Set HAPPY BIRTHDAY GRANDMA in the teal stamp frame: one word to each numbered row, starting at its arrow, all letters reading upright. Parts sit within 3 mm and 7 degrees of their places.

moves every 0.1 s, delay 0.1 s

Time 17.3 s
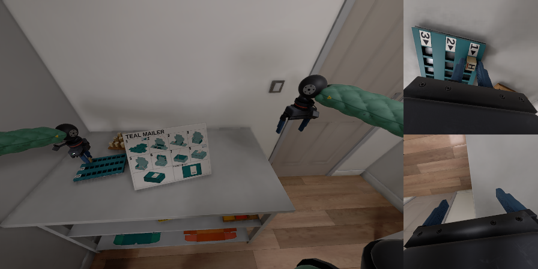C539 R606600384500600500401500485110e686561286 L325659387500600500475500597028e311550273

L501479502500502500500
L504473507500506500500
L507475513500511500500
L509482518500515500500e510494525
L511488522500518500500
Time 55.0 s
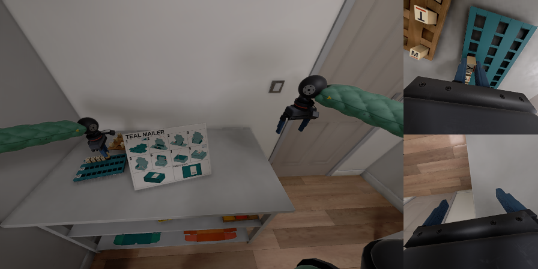C539 R606600383500600500401500485110e686561286 L351654393500600500525500403019e315552281

hold
hold
L501499499
hold
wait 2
L500503499
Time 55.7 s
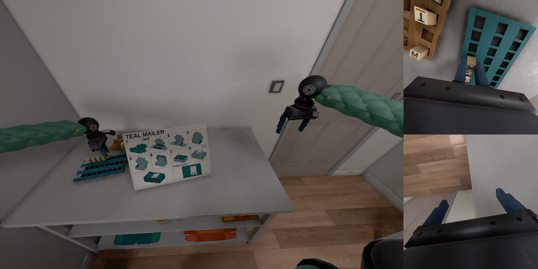C539 R606600383500600500401500485110e686561286 L351654393500600500525500403019e315552281

L500507500
L500509500
L500507499
L500507499
L500506499
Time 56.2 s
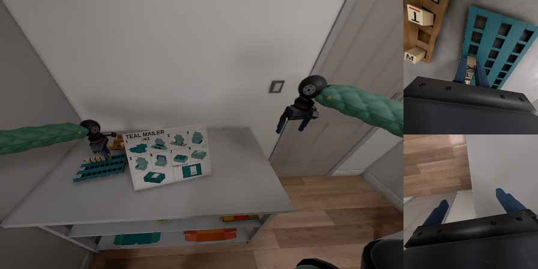C539 R606600383500600500401500485110e686561286 L352659394500600500525500403019e315554283

L500504499
hold
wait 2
L500499499500500500510
L500499499500500500509
hold
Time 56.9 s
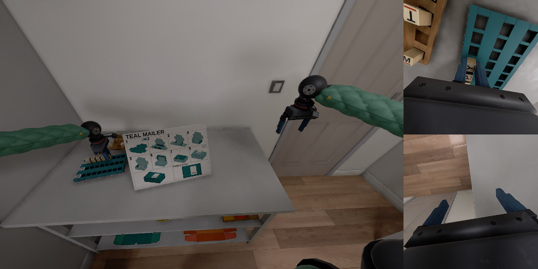C539 R606600383500600500401500485110e686561286 L352660394500600500525500403020e316554283

hold
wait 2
L499494499
L499487499
L502479501500498500500
L506474504500494500500
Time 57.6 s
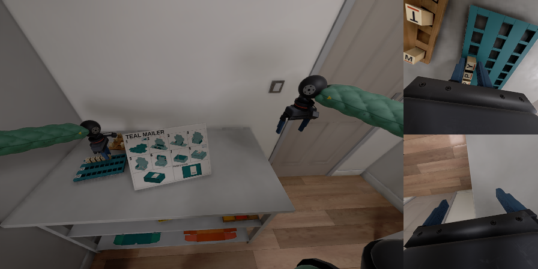C539 R606600383500600500401500485110e686561286 L351657394500600500525500403028e315553282

Re497506507 L511474509500489500500e507491513
L514481512500484500500e510494520
L516489514500481500500e512496523
L517493515500481500500
L518493516501481500500
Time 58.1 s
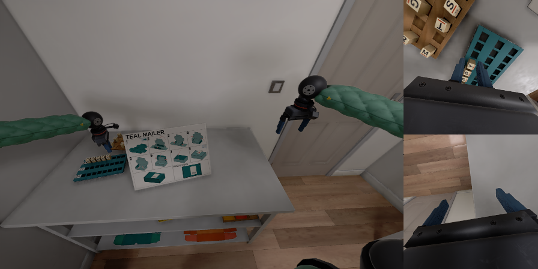C539 R606600384500600500401500485110e685562286 L358648400500600499550499413028e319549289

L517495515501481500500
L517497515500480500500
L517498514500481500500
L517499515500481500500
L518500516501480500500
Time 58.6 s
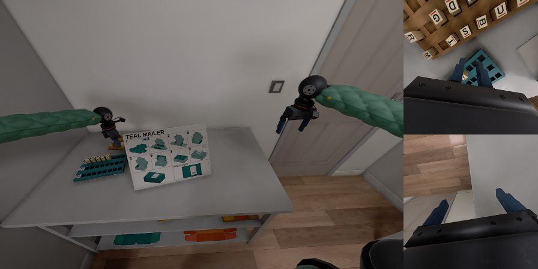C539 R606600383500600500401500485110e685562286 L368646409500600500577500436028e324549298

L518502516501481500500e518503526
L517503515500481500500e519501526
L517504515500481500500
L516507514500480500500
L513514511500484500500
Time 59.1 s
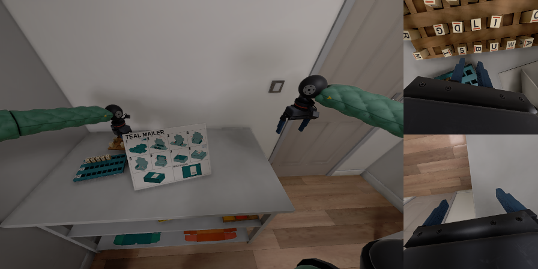C539 R606600383500600500401500485110e685562286 L377648417500600500595500467028e332550308

L509523507501489500500
L504525503501495500500
L501520500
L499511499
L499504499
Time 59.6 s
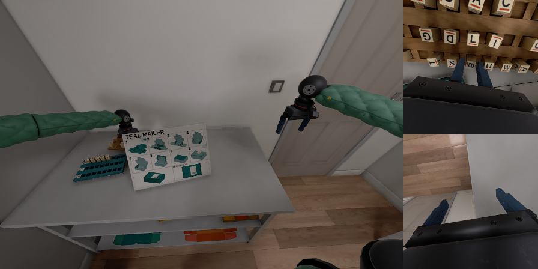C539 R606600383500600500401500485110e685562286 L381659420500600500598500481028e335555312

hold
hold
hold
L499499499500499500500
L499499499500499500484
hold
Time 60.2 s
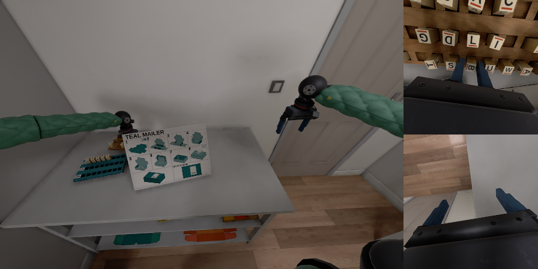C539 R606600383500600500401500485110e685562286 L381660421500600500598500481028e335555313

hold
hold
L499497498
L499491499
L499483499500500500490
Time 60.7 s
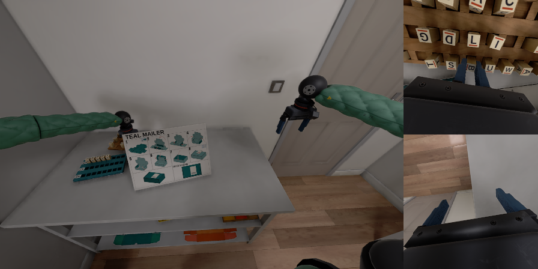C539 R606600383500600500401500485110e685562286 L381659420500600500598500481019e335555312

L499474499500496500500
L498469497500491500500e501488501
L493472493500486500500e498487497
L488479489500483500500
L483486486500482500500
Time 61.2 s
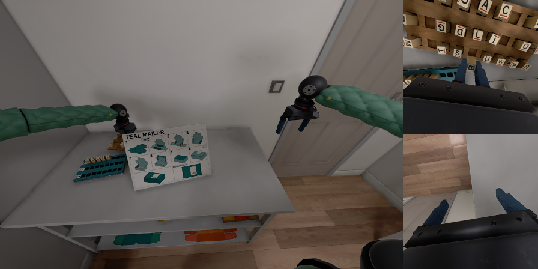C539 R606600383500600500401500485110e685562286 L378646418500600500600500500019e331548308

L482488484500481499500
L481492483500481499500
L481493483500482500500
L481494482500482500500
L480496482500481500500
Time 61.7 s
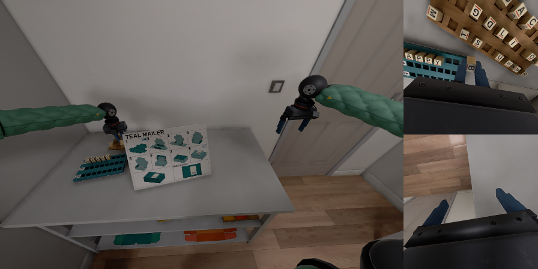C539 R606600383500600500401500485110e685562286 L369642410500600500594500534019e324546298

L480497482500481500500
L480498483500481500500e494498490
L480499483500481500500
L481499482500481500500
L480499482500481500500
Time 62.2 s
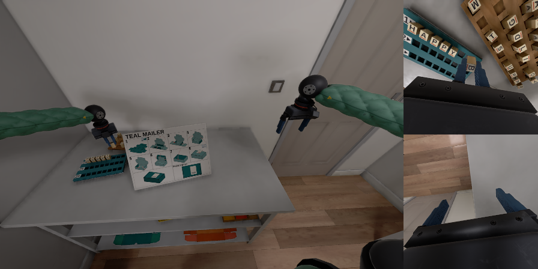C539 R606600383500600500401500485110e685562286 L359641401500600500576500565019e318545288

L480499482500482500500
L480499482500482500500
L481499482500481500500
L481499483500481500500
L480499482500481500500
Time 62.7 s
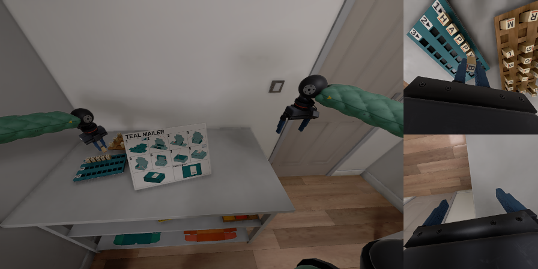C539 R606600383500600500401500485110e685562286 L348642392500600500549500587019e313545277

L481499483500482500500e495501488
L480500482500481500500e496499490
L481500483500482500500
L481501483500482500500
L481502483500481500500
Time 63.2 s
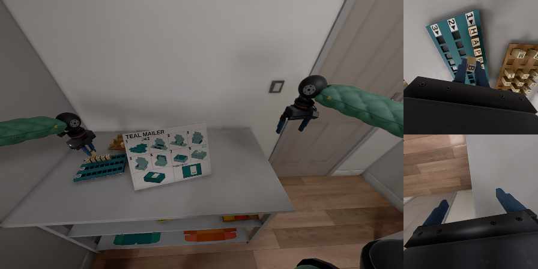C539 R606600384500600500401500485110e686562286 L338642384500600500517500599019e309546267

L481504482500481500500
L482506483500481500500
L483509484500482500500
L487515488500483500500
L491519491500486500500
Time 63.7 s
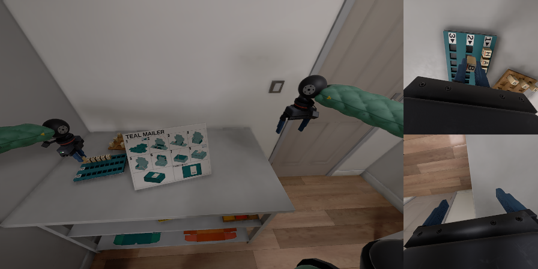C539 R606600384500600500401500485110e686562287 L329647376500600500483500598019e307549259

L496518495500492500500
L499513498500497500500
L501507499
hold
L500498499
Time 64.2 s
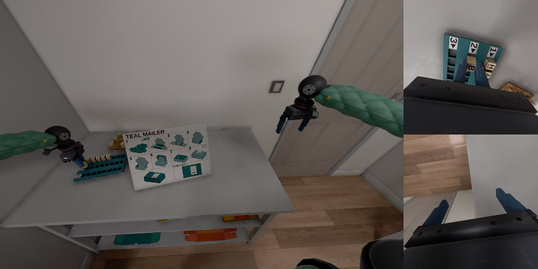C539 R606600384500600500401500485110e686562287 L328654375500600500475500597019e307551259

hold
hold
hold
L500503500e503498510
L500506499
L500508499
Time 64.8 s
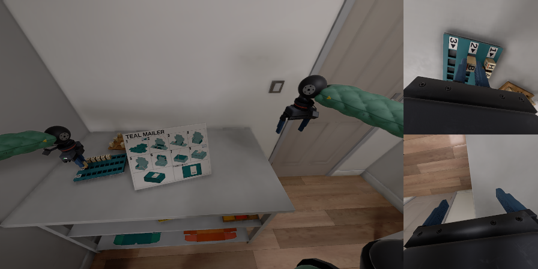C539 R606600384500600500401500485110e686562287 L328655375500600500475500597019e307550260

L500508499
L500507499
L500506499
L500503499
hold
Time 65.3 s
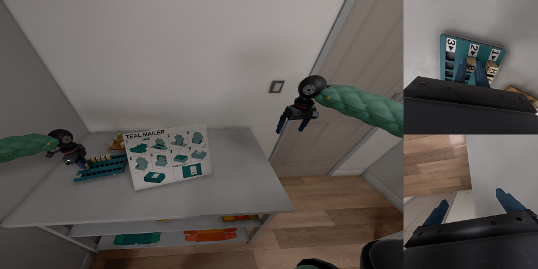C539 R606600384500600500401500485110e686562287 L328660375500600500475500597019e308552261

hold
L500499499500500500514
hold
hold
hold
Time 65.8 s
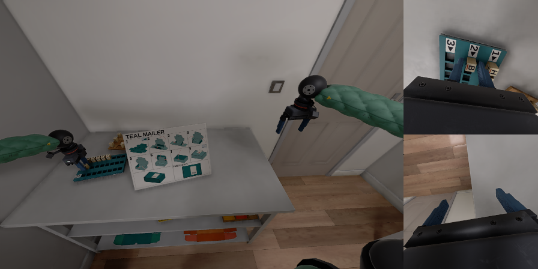C539 R606600384500600500401500485110e686562287 L328660375500600500475500597033e308552261

L501494499
L501487499
L504479502
L509472508500502500500
L519472517500504500500
L531478527500507500500e512490536
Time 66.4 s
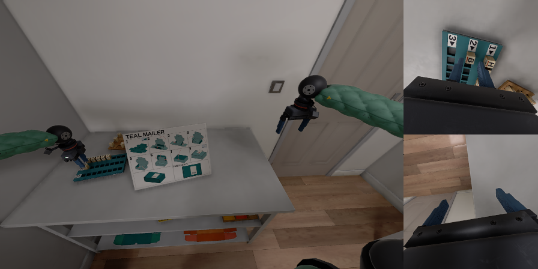C539 R606600384500600500401500485110e686562287 L331651378500600500477500597033e308549263

Re498502506 L538487534500508500500
L542492537500508500500
L542496536500508500500
L542498536500509500500
L540498535501509500500
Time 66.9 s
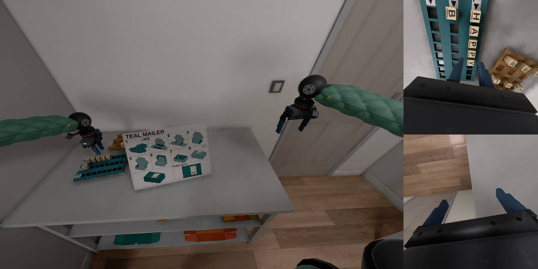C539 R606600384500600500401500485110e685561286 L351646396500600499492501600033e317546285

L540498536501509500500
L541499536500509500500
L541499536500508500500e533503549
L541499536501508500500e534502546
L540500536501508500500
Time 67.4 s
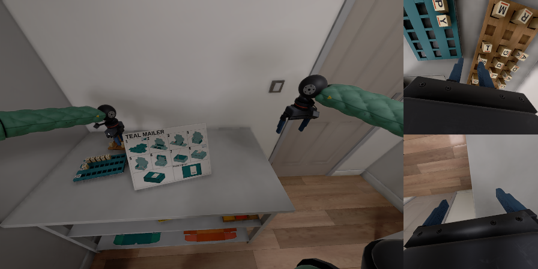C539 R606600383500600500401500485110e685561286 L373646416500600499508501600033e331546307

L539505534501508500500
L536510531500508500500
L526516524500506500500
L515523514501504500500
L505526504
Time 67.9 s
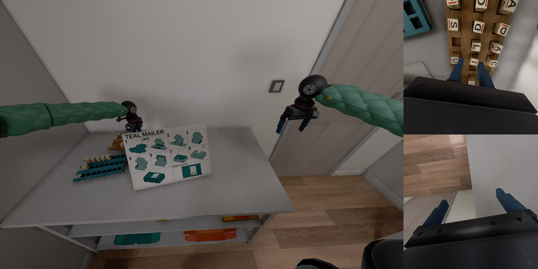C539 R605600383500600500401500485110e685561285 L390652432500600499521501598033e345552323

L501520499
L499511498
hold
L499500499
hold
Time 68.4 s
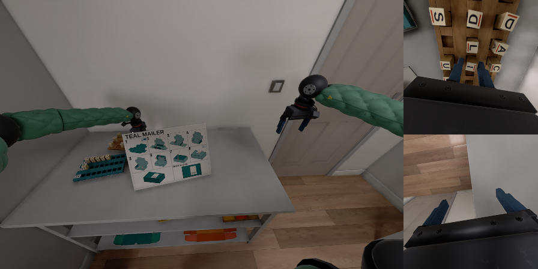C539 R606600383500600500401500485110e685561285 L391660433500600500522500598033e346555324

hold
hold
hold
L498498499
hold
hold
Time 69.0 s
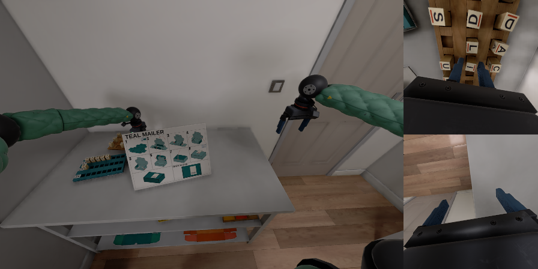C539 R605600383500600500401500485110e685561285 L391660433500600500522500598033e346555324

hold
L499499499500500500479
hold
hold
hold
hold
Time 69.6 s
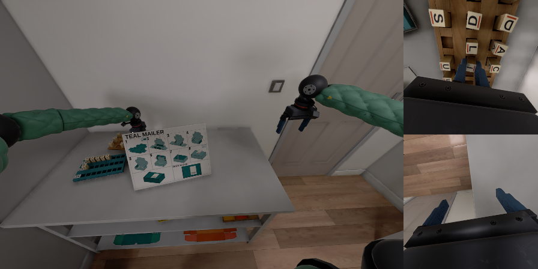C539 R605600383500600500401500485110e685561285 L391660433500600500522500598019e346555324

hold
L499495498
L499487498500500500490
L499478499500502499500
Re497504508 L500471499500507499500e503489503
L497471496500512500500
L493476491500517500500
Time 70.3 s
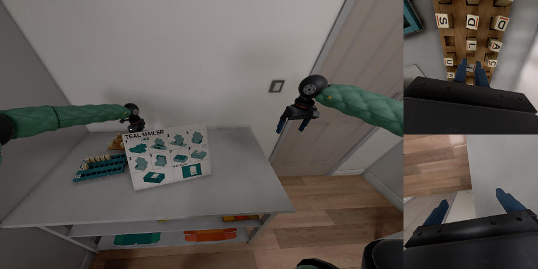C539 R606600383500600500401500485110e685560285 L391650433500600500528500596019e344549322

L488483488500519500500
L485488486500519500500
L485491485499519500500
L484492484499520500500
L485493484500520500500
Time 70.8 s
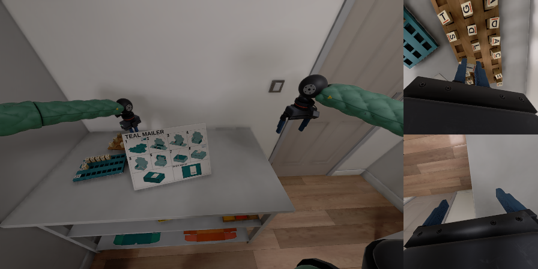C539 R605599383500600500401500485110e685560286 L385643426500600500559500581019e337547315

L484494483500519500500
L484496483500519500500
L483497483500519500500
L484498483500519500500e493502492
Re497507508 L484499483500519500500e493500492
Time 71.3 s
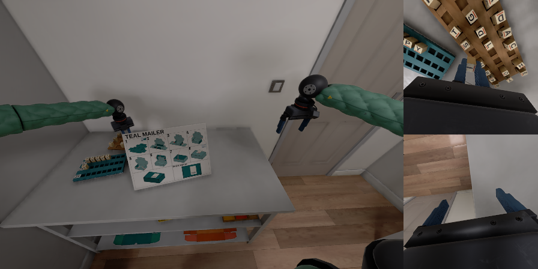C539 R606600383500600500401500485110e685560286 L376641418500600500584500554019e329546305

L484499484500519500500
L483499483500519499500
L483498483500519499500
L483499483500519500500
L484499483500520500500
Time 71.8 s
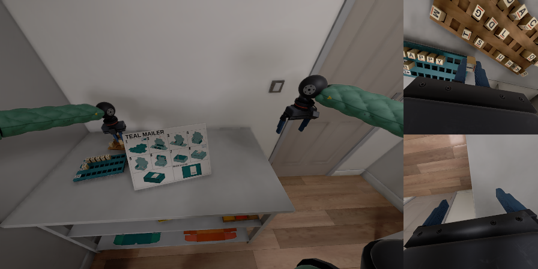C539 R606600383500600500401500485110e685561286 L368642410500600500598500521019e323547296

L484499484500519500500
L483499483500519500500
L484499483500519500500
L483499483500520500500e495499491
L484499484500519500500e495499490
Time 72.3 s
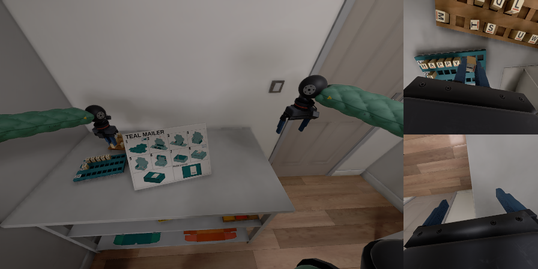C539 R606600383500600500401500485110e685561286 L360642401500600500599500485019e318547287

L484498484500519500500
L484499483499519500500
L484498483499519500500
L484499483500520500500
L484500483500519500500
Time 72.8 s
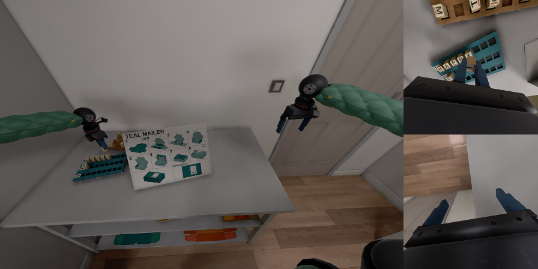C539 R606599383500600500401500485110e685561286 L351641393500600500587500451019e313547277

L484500483500519500500
L483501483500519500500
L484501484500519500500e496502490
L485503484500519500500e497500492
L485504484500520500500
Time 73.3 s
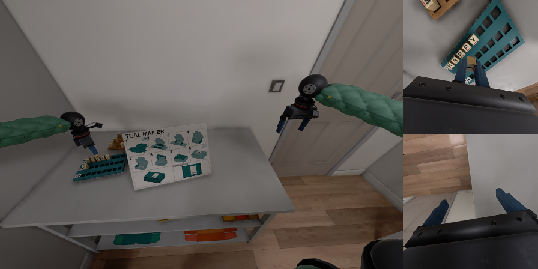C539 R606600384500600500401500485110e686561286 L343642385500600500564500423019e310548268

L485505484500519500500
L485506484500519500500
L487511487500518500500
L491517490500518500500
L495518494500513500500
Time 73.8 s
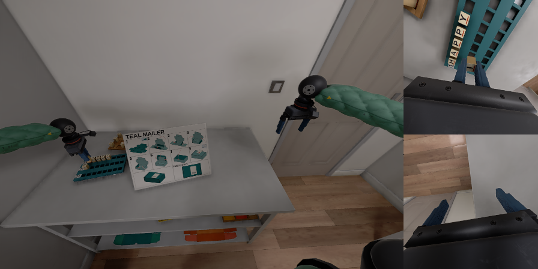C539 R606600384500600500401500485110e686561287 L336648378500600500534500406019e307551261

L497516497500506500500
L499510499
hold
hold
hold
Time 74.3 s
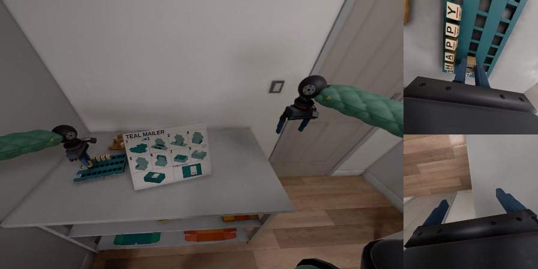C539 R606600384500600500401500485110e686561286 L335654377500600500525500403019e308553262

L501499499500501500500
hold
L501501499500500500500
L502502499
L502503499
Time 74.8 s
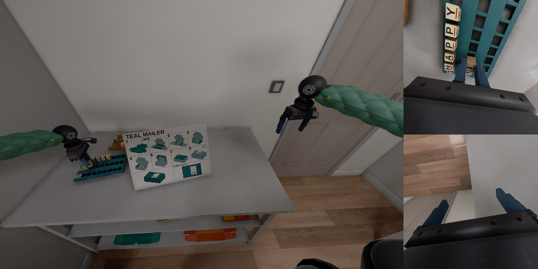C539 R606600384500600500401500485110e686561287 L335655377500600500525500403019e308553262

L501503499
L500505499
L500506499e503501511
L500507499e503500511
L500506500
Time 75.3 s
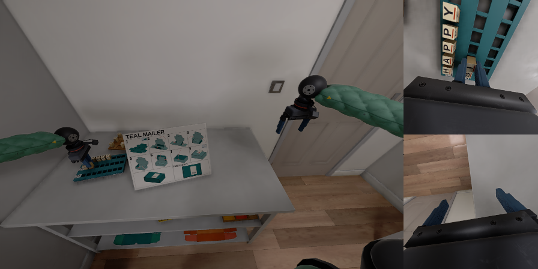C539 R606600384500600500401500485110e686561287 L335658377500600500525500403019e308553264

L500504499
hold
hold
hold
hold
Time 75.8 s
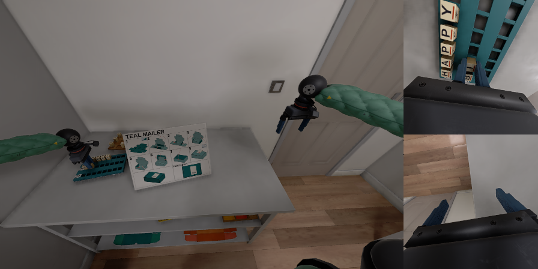C539 R606600384500600500401500485110e686561287 L335660377500600500525500403019e308553264

hold
L501498500
hold
L501499499
L501499499
hold
hold
L501498499500500500514
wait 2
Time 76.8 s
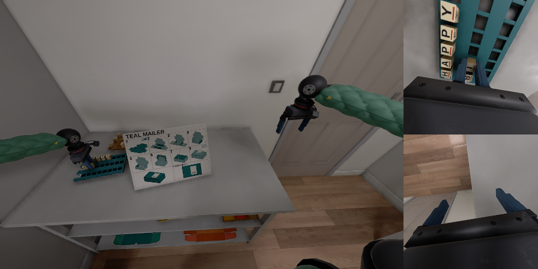C539 R606600384500600500401500485110e686561287 L335660377499600500525500403025e308553264

hold
L500495499
L500488499
L500480503500498500500
L501473510500495500500
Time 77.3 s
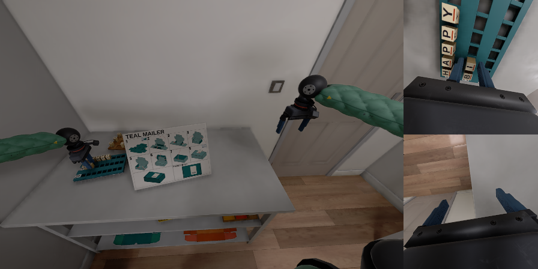C539 R606600384500600500401500485110e686561286 L336656377500600500525500403033e308552263

L503473519500490500500
L504479528501485500500
L504487533500482500500e513497536
L504492535500481500500e516495541
L505495536500481500500e517498540
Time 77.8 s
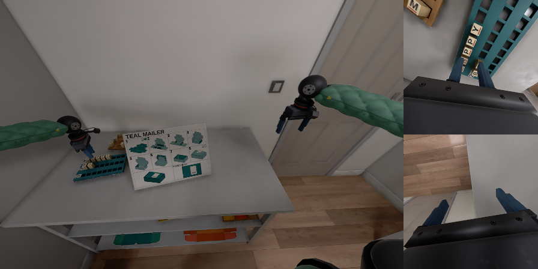C539 R606600384500600500401500485110e685561287 L337647390500600499547499412033e312549275

L504496536501481500500e518502540
L504497535501481500500
L504498534501481500500
L504499536500481500500
L503500535500482501500
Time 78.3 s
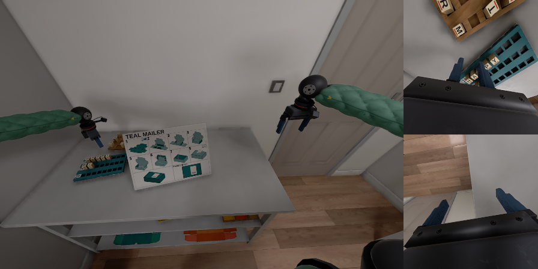C539 R606600383500600500401500485110e686561286 L339646410501600500575499434033e321550293

L504501536501482501500
L504502534501482500500
L504504534500481500500e531509542
L503508533500482500500
L503516526501485500500
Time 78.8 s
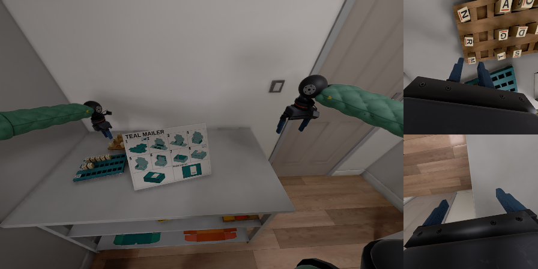C539 R606600383500600500401500485110e686561286 L341648429500600499593499464033e333553310

L502525515501491501500
L500525505501496501500
L499519500
L498510498
hold
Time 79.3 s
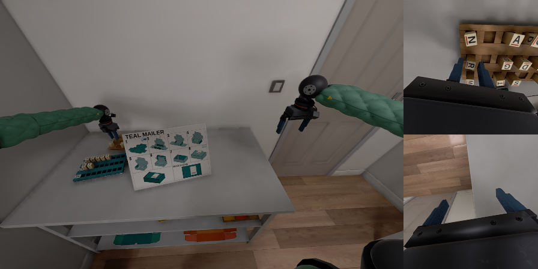C539 R606600383500600500401500485110e686561285 L342659435500600500597500475033e338560315

L500500499
hold
hold
hold
hold
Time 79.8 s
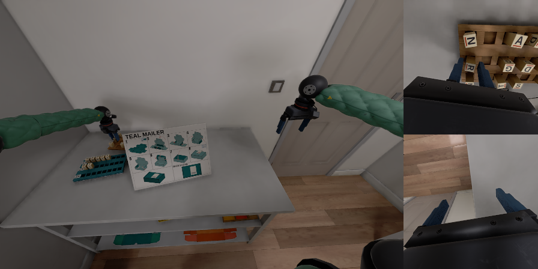C539 R606600383500600500401500485110e685561285 L342660435500600500597500475033e338560316

L498498498
hold
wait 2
L499499499500500500479
hold
hold
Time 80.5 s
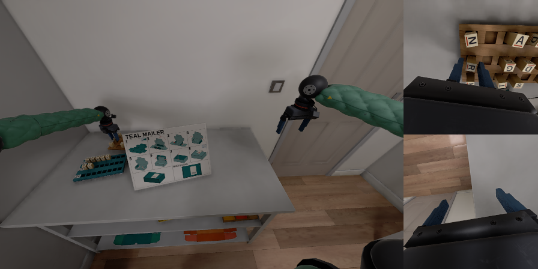C539 R606600383500600500401500485110e685561285 L341660435500600500597500475025e338560316

hold
hold
hold
L499494498
L499487498500500500490
L499478499500498500500
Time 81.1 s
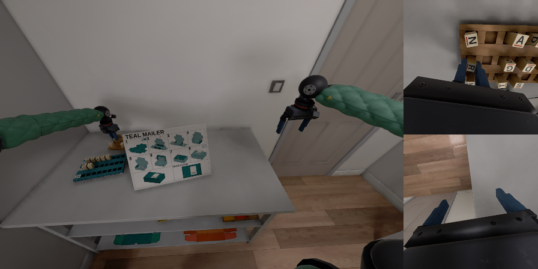C539 R606600383500600500401500485110e686561285 L341659435500600500597500475019e338559315

L500472498500493499500
L500472495500488499500
L499477490500484500500
L499485485500482500500
Re497506508 L499488482500481500500e495492494
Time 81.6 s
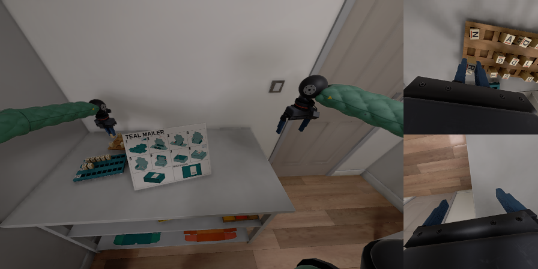C539 R606600383500600500401500485110e685561285 L341647433500600500600500494019e333552310

L499490480500480500500
L499491479500481500500
L499494478499481499500
L499495479500481499500
L500495479500481500500
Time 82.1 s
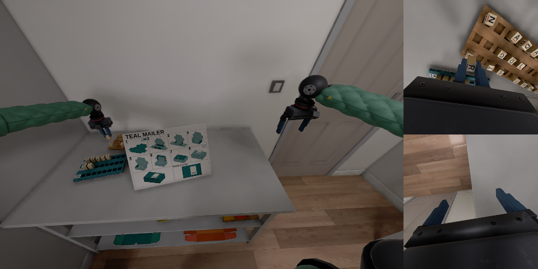C539 R606600383500600500401500485110e686561286 L341643422500600500596500529019e326548301

L499497477500480500500
L499498477500480500500
L499498478500481500500
L500498478500481500500e495498492
L500499478500481500500e495497491
